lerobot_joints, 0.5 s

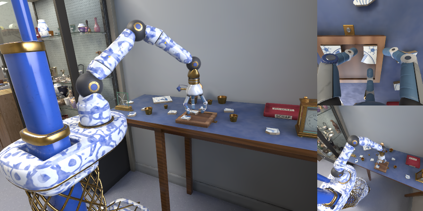R joints 20 45 -27 90 24 51 -26, 467 -318 34, 0 0 -100, 87 -50 0, 68, tips 0 -42 147, 36 21 146, -36 21 146. Torso joints 528. Base. Camera -475 -696 399, 80 52 -31, 52 -85 -8
{"j1.pos": 19.6, "j2.pos": 44.8, "j3.pos": -27.0, "j4.pos": 90.3, "j5.pos": 24.5, "j6.pos": 50.7, "j7.pos": -25.7, "grip.pos": 48, "thumb_x.pos": 0.0, "thumb_y.pos": -42.2, "thumb_z.pos": 146.6, "index_x.pos": 36.1, "index_y.pos": 21.1, "index_z.pos": 146.3, "middle_x.pos": -36.4, "middle_y.pos": 20.9, "middle_z.pos": 146.4, "t1.pos": 527.6, "forward.pos": 0.0, "left.pos": 0.0, "turn_left.pos": 0.0}

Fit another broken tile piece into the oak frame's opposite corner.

{"j1.pos": 17.9, "j2.pos": 41.3, "j3.pos": -26.6, "j4.pos": 92.4, "j5.pos": 21.7, "j6.pos": 51.8, "j7.pos": -28.8, "grip.pos": 48, "thumb_x.pos": 0.0, "thumb_y.pos": -42.3, "thumb_z.pos": 146.6, "index_x.pos": 36.5, "index_y.pos": 21.3, "index_z.pos": 146.3, "middle_x.pos": -36.6, "middle_y.pos": 21.1, "middle_z.pos": 146.3, "t1.pos": 527.6, "forward.pos": -0.1, "left.pos": -0.2, "turn_left.pos": 0.0}
